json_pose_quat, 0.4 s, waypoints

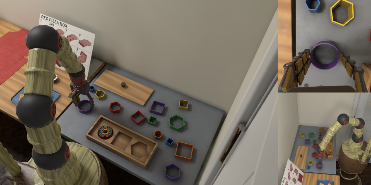R 464 140 38, -1 0 -100, 0 -100 0, 79. Base. Camera -272 -452 1253, 59 21 -78, 34 -94 0
{"arm": {"position": [0.464, 0.140, 0.038], "rotation": [0.001, 1.000, 0.000, -0.005], "gripper": 0.079}, "base": [0.000, 0.000, 0.000]}

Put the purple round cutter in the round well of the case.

{"arm": {"position": [0.446, 0.112, 0.100], "rotation": [0.002, 1.000, 0.002, -0.006], "gripper": 0.074}}
